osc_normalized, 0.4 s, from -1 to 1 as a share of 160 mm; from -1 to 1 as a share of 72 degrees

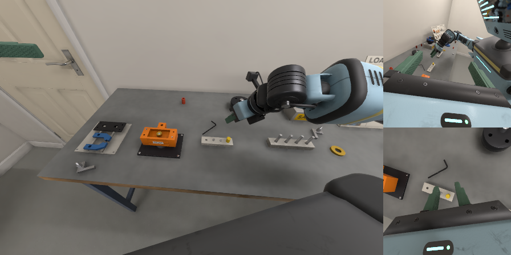R 494 -253 123, 50 12 -86, 21 -98 -1, 36. L 439 198 374, -11 -99 -7, -99 11 -1, 110. Base. Head -14 47. Camera 193 -19 446, 66 -16 -73, -24 -97 0

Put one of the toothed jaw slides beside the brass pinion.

[-0.077, -0.566, -0.030, -0.003, 0.003, 0.148, 0.34, 0.000, 0.000, 0.000, 0.000, 0.000, 0.000, -1.00, 0.000, 0.000, 0.000, 0.000, 0.000]
